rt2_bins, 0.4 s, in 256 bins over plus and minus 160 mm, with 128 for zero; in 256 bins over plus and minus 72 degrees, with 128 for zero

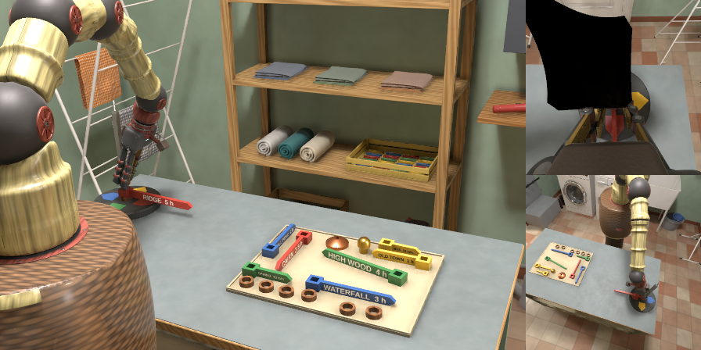R 796 160 915, 10 42 -90, 97 -25 -1, 32. Base. Camera -784 -541 1619, 90 17 -39, 17 -99 -4

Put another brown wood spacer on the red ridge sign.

0 127 128 122 128 128 128 199 128 128 128
